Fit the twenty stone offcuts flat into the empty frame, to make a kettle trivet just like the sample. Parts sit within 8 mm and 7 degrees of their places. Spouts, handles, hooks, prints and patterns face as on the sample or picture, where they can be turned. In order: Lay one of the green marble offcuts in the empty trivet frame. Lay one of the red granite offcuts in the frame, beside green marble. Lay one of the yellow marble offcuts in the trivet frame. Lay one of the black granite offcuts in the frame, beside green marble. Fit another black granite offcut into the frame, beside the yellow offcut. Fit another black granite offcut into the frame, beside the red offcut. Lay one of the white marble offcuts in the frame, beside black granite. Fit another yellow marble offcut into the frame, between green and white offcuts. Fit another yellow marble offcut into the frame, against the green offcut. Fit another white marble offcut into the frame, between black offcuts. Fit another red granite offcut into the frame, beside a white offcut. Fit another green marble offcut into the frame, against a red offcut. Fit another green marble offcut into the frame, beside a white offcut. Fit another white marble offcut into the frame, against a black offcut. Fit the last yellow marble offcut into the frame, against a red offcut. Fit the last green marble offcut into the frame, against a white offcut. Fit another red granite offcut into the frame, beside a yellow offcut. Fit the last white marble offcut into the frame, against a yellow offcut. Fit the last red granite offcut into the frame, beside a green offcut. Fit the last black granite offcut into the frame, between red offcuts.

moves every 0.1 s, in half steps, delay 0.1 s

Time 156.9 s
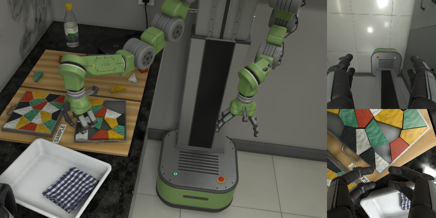C541 R441723478500600499576500434028t519478631i518522630m482522631r482478631e490681534 L588736496500600499401500512126t518574647i518426647m482426647r482574647e624693562

B524500498
hold
hold
hold
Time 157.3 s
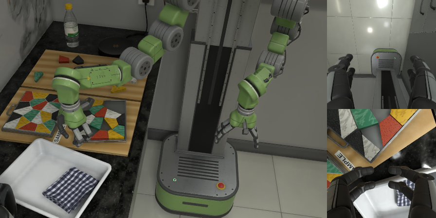C541 R439725466500600501575501434028t519478631i518522630m482522631r482478631e489681525 L587737484500600501401500512126t518574647i518426647m482426647r482574647e623693552

hold
hold
hold
hold
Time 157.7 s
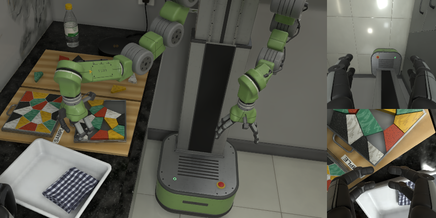C541 R440724470500600500575500434028t519478631i518522630m482522631r482478631e489681526 L587736488500600500401500512126t518574647i518426647m482426647r482574647e623693553

hold
hold
hold
R505498513t500497500i500503500m500503500r500497500
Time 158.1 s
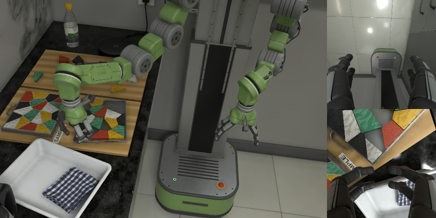C541 R440724469500600500575500434028t519478631i518522630m482522631r482478631e489681525 L587736487500600500401500512126t518574647i518426647m482426647r482574647e623693552

R507500521500502500500t500496500i500504500m500504500r500496500
R509502541500504500500i500504500r500496500
R513502559500504500500
R516504582500506500500
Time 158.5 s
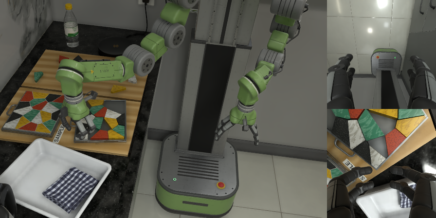C541 R441725477500600500574500433036t519474631i518526631m482526631r482474631e492684532 L587737486500600500401500512126t518574647i518426647m482426647r482574647e623693552

R521504598500508500500
R526504612502508499500
R531506616502508499500
R533508617502510499500
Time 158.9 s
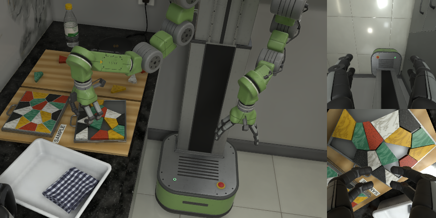C541 R446726500499600499570500428036t519474631i518526631m482526631r482474631e502690547 L587736487500600500401500512126t518574647i518426647m482426647r482574647e623693552

R535508616502510499500
R538508616502510499500
R540508617502510499500
R542506616502510499500
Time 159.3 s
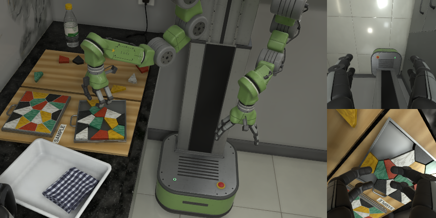C541 R454727524499600498564499423036t519474631i518526631m482526631r482474631e516693563 L587736487500600500401500512126t518574647i518426647m482426647r482574647e623693552

R542506612503508498500
R542508600503508498500
R539510586502508499500
R533514567502506499500
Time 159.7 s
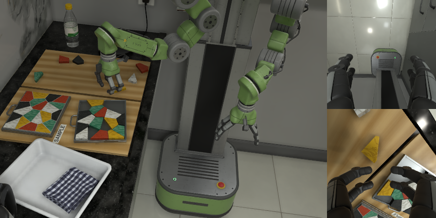C541 R462729544499600499560499420036t519474631i518526631m482526631r482474631e528693570 L587736487500600500401500512126t518574647i518426647m482426647r482574647e623693552

R527516552502504499500
R520516535
R512514521502502499500
R505508509
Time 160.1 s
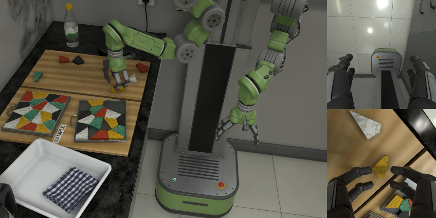C541 R467732553500600499558499418036t519474631i518526631m482526631r482474631e537694572 L587736487500600500401500512126t518574647i518426647m482426647r482574647e623693552

R502504503
hold
hold
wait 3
R500500500
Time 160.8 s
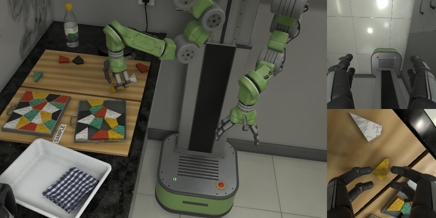C541 R467733554500600500557500418036t519474631i518526631m482526631r482474631e538695572 L587736487500600500401500512126t518574647i518426647m482426647r482574647e623693552

hold
R500500500
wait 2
R500506500
R499514498
R499518498e503506501
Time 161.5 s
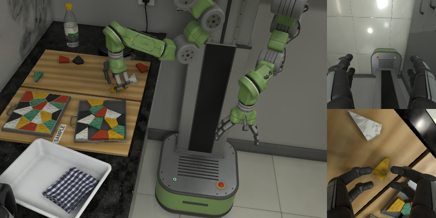C541 R467734553500600500557500418036t519474631i518526631m482526631r482474631e537696572 L587736487500600500401500512126t518574647i518426647m482426647r482574647e623693552

R500518500e505502502
R501516502
R501512502t500505500i500497500m500497500r500503500
Rt500508500i500495500m500495500r500505500
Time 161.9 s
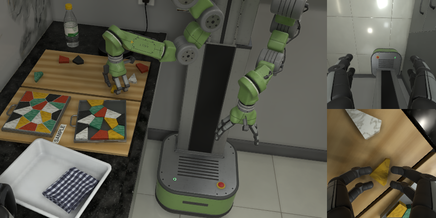C541 R467738553500600500557500418036t519474631i518526631m482526631r482474631e538697572 L587736487500600500401500512126t518574647i518426647m482426647r482574647e623693552

Rt500507500m500495500r500505500
Rt500503500i500495500m500495500r500505500
Rt500496500i500499500m500495500r500505500
Ri500501500m500495500r500505500
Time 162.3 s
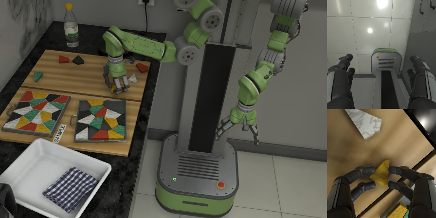C541 R467738553500600500557500418024t519481631i518521631m482520631r482479631e538697572 L587736487500600500401500512126t518574647i518426647m482426647r482574647e623693552

Rm500495500r500505500
Rt500500499i500499500m500499500r500501500
Rt500504498i500495498m500497498r500503498
Rt500505498i500493498m500496497r500505497
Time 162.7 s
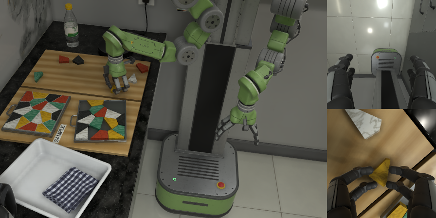C541 R467738553500600499557500418029t519477631i518522631m482517631r482483631e538697572 L587736487500600500401500512126t518574647i518426647m482426647r482574647e623693552

Ri500494498
Ri500495499m500497499r500504498
Rt500503499
R501496502
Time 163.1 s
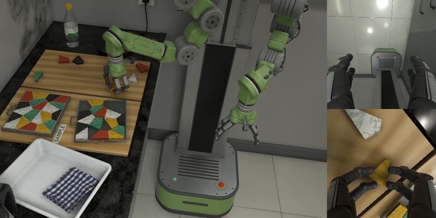C541 R467738553500600500557500418026t519478630i518521630m482517630r482483631e538697572 L587736487500600500401500512126t518574647i518426647m482426647r482574647e623693552

R501490502
R501482502
R500478500
R496474493500506500500t500504499i500496498m500496498
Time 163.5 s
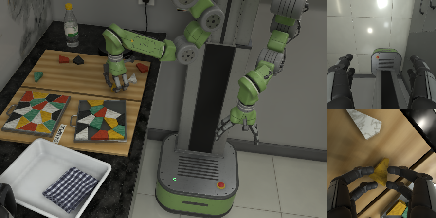C541 R467736553500600499557500418026t519478630i518520631m482517631r482483631e538696572 L587736487500600500401500512126t518574647i518426647m482426647r482574647e623693552

R491472484500516500500
R483474470500530500500i500495498m500495498r500504498e472484495 Le500502500
R476478454500542500500t500504498r500505498e463482491 Le500504500
R469484437500558500500
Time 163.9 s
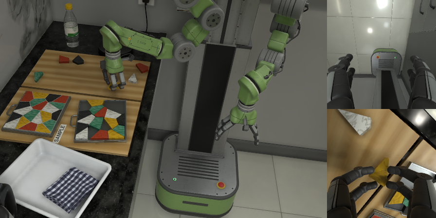C541 R463730547500600500539500408025t519478631i518520631m482517631r482483631e532692571 L587736487500600500401500512126t518574647i518426647m482426647r482574647e623693552

R464490424500570500500
R464494410498580501500
R467496404498586501500
R471498399498586501500
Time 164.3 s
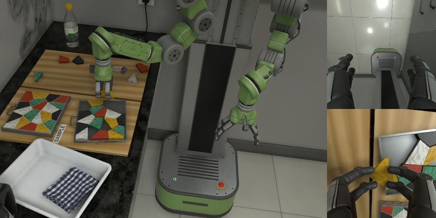C541 R456729531500600500490500400025t519479631i518520631m482517631r482483631e521694566 L587736487500600500401500512126t518574647i518426647m482426647r482574647e623693552

R476498399498586501500
R480496399498588501500
R484496399498588501500
R489496407497580502500
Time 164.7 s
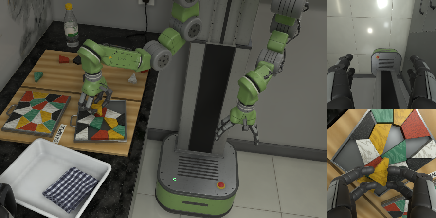C541 R450729505500600501426501433025t519479631i518520631m482517631r482483631e505693551 L587736487500600500401500512126t518574647i518426647m482426647r482574647e623693552

R495496418497570502500
R500496434497556502500
R502498451498542501500
R503504469498530501500
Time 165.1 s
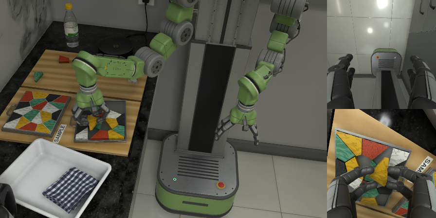C541 R449729490500600501405500470025t519479631i518520631m482517631r482483631e500693541 L587736487500600500401500512126t518574647i518426647m482426647r482574647e623693552

R504510479498520501500
R503510489498510501500
R503508496498504501500
R503506501
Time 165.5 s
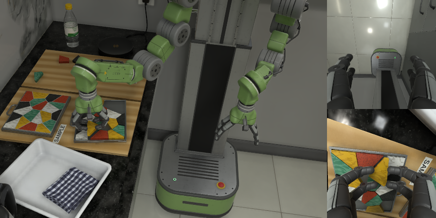C541 R449731487500600501402500479025t519479631i518520631m482517631r482483631e499695539 L587736487500600500401500512126t518574647i518426647m482426647r482574647e623693552

hold
hold
R501498502
hold
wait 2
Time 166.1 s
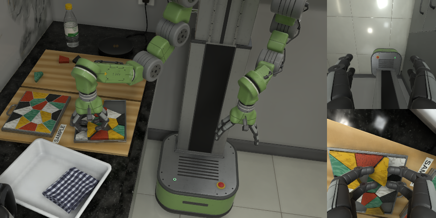C541 R449732487500600500402500480025t519479631i518520631m482517631r482483631e499696539 L587736487500600500401500512126t518574647i518426647m482426647r482574647e623693552

hold
hold
R504496503
hold
Rt499505497i500494497r500504498
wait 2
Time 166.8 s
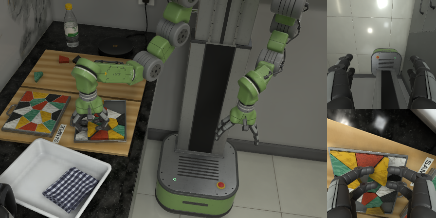C541 R450732487500600500402500480025t519479631i518520631m482518631r482483631e499696539 L587736487500600500401500512126t518574647i518426647m482426647r482574647e623693552

R504500503
R504502503
R502504503
R501506502
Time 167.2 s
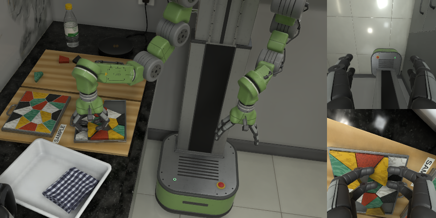C541 R450732487500600500402500480025t518478631i518520630m482518631r482483631e500696540 L587736487500600500401500512126t518574647i518426647m482426647r482574647e623693552

R503510501
R503510501m500493496r500503499
R501508502
R501504502t500504498i500496498m500495497
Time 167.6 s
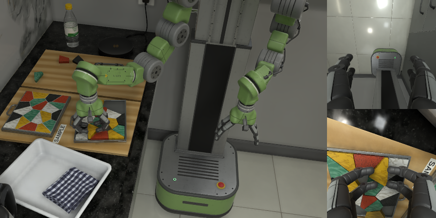C541 R450735487500600500402500480025t518478631i518520630m482518631r482483631e500698540 L587736487500600500401500512126t518574647i518426647m482426647r482574647e623693552

Rt500501499i500499499m500498499r500501499
R503500501t500499500i500501500m500501500r500499500
Ri500502500m500502500
Rt500498500i500503500m500503500r500497500
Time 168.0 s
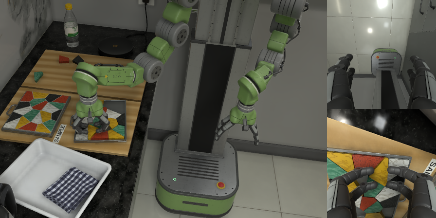C541 R450736487500600500402500480026t518478630i518520630m482518631r482483631e500698540 L587736487500600500401500512126t518574647i518426647m482426647r482574647e623693552

Rm500505500r500494500
Rt500499500r500495500
Rm500502499
Rt500501500
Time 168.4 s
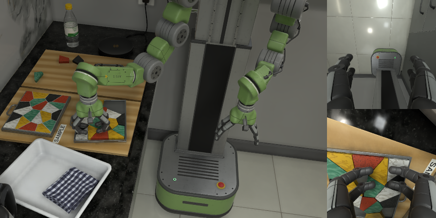C541 R450736487500600500402500480030t518476630i518522630m482523631r482478631e500698540 L587736487500600500401500512126t518574647i518426647m482426647r482574647e623693552

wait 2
R502492503
R500486504
R494480510
R487478519t500497500i500503500m500503500r500497500
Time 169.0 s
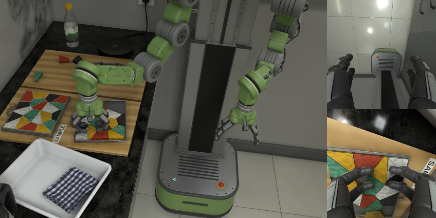C541 R449733488500600500402500480029t518477630i518523630m482523630r482477631e499697540 L587736487500600500401500512126t518574647i518426647m482426647r482574647e623693552

R476480534500502500500t500493500i500507500m500507500r500493500
R462482551500504500500m500506500
R445488570500504500500
R434492583500504500500
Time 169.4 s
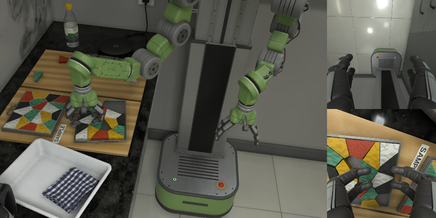C541 R443730496500600500402500481041t518471630i518528630m482528631r482472631e498696542 L587736487500600500401500512126t518574647i518426647m482426647r482574647e623693552

R426496592500506500500
R421498597500506500500
R421498600501506502500
R421498600501506502500
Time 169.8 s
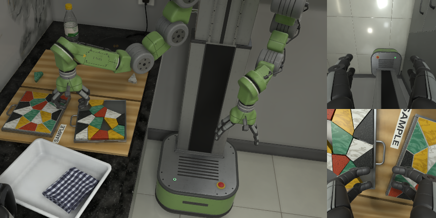C541 R426730516500600499401500485043t518470630i518529630m482529631r482470631e491694549 L587736487500600500401500512126t518574647i518426647m482426647r482574647e623693552

R419496601501506502500
R419496601501506502500
R421498600501506502500
R421498600501508502500
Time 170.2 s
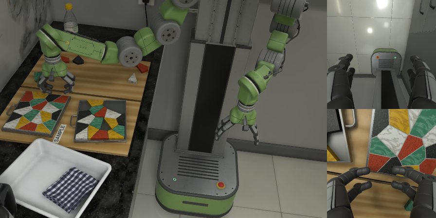C541 R406730540501600500400500490043t518470630i518529630m482529631r482470631e477690558 L587736487500600500401500512126t518574647i518426647m482426647r482574647e623693552

R421498600501508502500
R421496597501506502500
R430496587501504502500
R439498575499504503500
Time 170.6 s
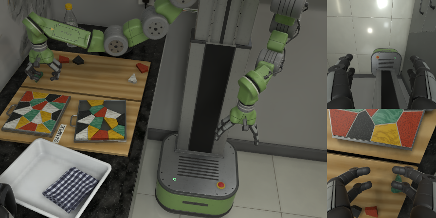C541 R391730558501600500400501495043t518470630i518529630m482529631r482470631e467684564 L587736487500600500401500512126t518574647i518426647m482426647r482574647e623693552

R454504560499504503500
R465508545
R477510529501502502500
R488508516
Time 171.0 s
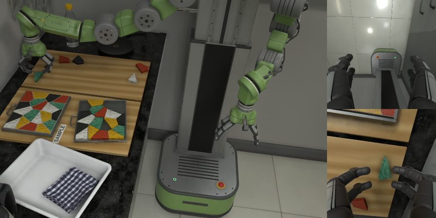C541 R381731570501600499400501497043t518470630i518529630m482529631r482470631e458675570 L587736487500600500401500512126t518574647i518426647m482426647r482574647e623693552

R495506507
Re502486499
R503500501
hold
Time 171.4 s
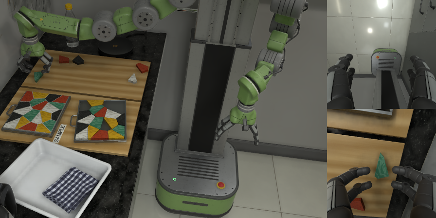C541 R379733572500600500400500497043t518470630i518529630m482529631r482470631e456672571 L587736487500600500401500512126t518574647i518426647m482426647r482574647e623693552

hold
R502504499501500502500
R503510496
R503516496
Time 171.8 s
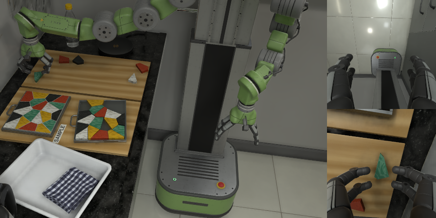C541 R379734571500600500400500497043t518470630i518529630m482529631r482470631e457673571 L587736487500600500401500512126t518574647i518426647m482426647r482574647e623693552

R502516499
R503514501
R503510501
R503504501
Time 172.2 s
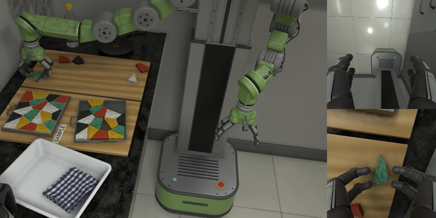C541 R379738571500600500400500497043t518470630i518529630m482529631r482470631e457673570 L587736487500600500401500512126t518574647i518426647m482426647r482574647e623693552

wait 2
Rt500507500i500495500m500495500r500505500
hold
Rm500495500r500505500
Ri500495500m500495500r500505500
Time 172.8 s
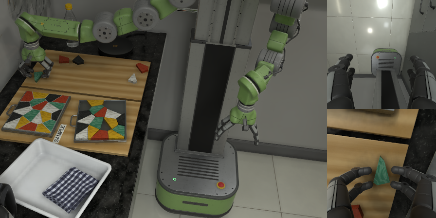C541 R379738571500600500400500497035t518475630i518526630m482526631r482473631e457674570 L587736487500600500401500512126t518574647i518426647m482426647r482574647e623693552

Ri500495500m500495500r500505500
Rt500501500i500495500m500499500r500500499
Rt500502500i500495500m500500499r500500499
Rt500503500i500495500m500500499
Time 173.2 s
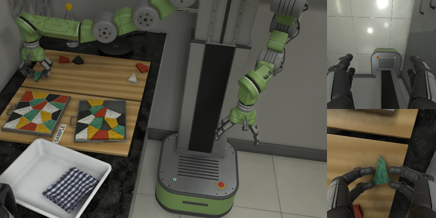C541 R379738571500600500400500497028t518478630i518521630m482524631r482476632e457674570 L587736487500600500401500512126t518574647i518426647m482426647r482574647e623693552

Rt500503500i500495500
Rt500503500i500495500
Rt500503500i500495500
Ri500501500
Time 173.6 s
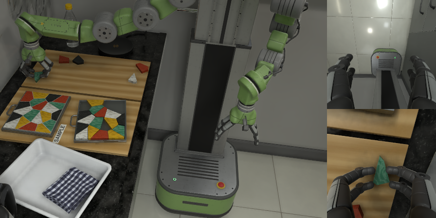C541 R379738571500600500400500497019t518481630i518516631m482524630r482475631e457674570 L587736487500600500401500512126t518574647i518426647m482426647r482574647e623693552

Rt500498500i500499500
Rt500500499i500496498m500496499r500504499
Rt500501498i500493497m500494498r500506498
hold
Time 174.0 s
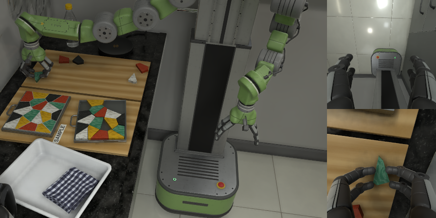C541 R379738571500600500400500497019t518481630i518516631m482524630r482475630e457674570 L587736487500600500401500512126t518574647i518426647m482426647r482574647e623693552

Rt500501499i500495497m500495498r500506498
Ri500496498m500496499r500505499
R503494501
R503484501
R503468501r500505498
